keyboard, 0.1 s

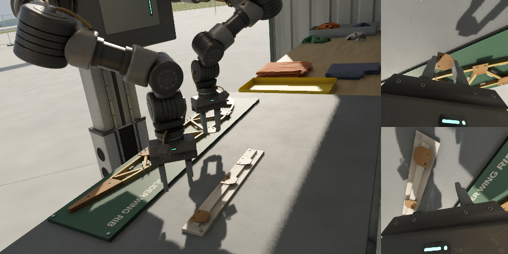R -87 426 723, 0 100 1, -99 0 -14, 51. L 18 429 1072, 0 100 0, -93 0 -38, 38. Base. Camera 498, -5 36 93, 99 13 0

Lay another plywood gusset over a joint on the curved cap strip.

R> d8 f1 s10 e6 L> a4 w15 e9 x10
